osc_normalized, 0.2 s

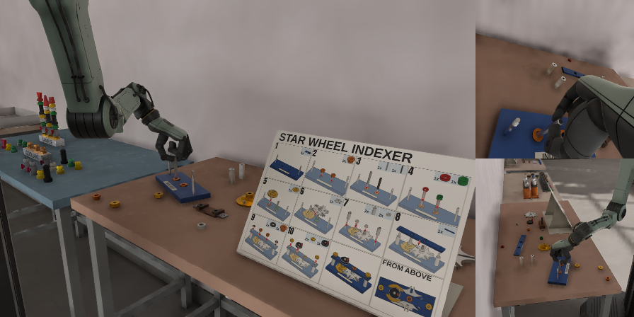R 431 363 83, 0 0 -100, 88 -47 0, 0, tips 22 42 128, 25 67 130, 8 54 75, -13 51 67. Base. Camera 7 -821 442, 47 84 -27, 87 -49 -1

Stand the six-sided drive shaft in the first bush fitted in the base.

[0.001, 0.000, -0.003, 0.000, 0.000, 0.000, 0.99, -0.003, -0.013, 0.006, -0.003, 0.019, 0.006, 0.000, 0.000, 0.000, 0.000, 0.000, 0.000, 0.000, 0.000, 0.000]
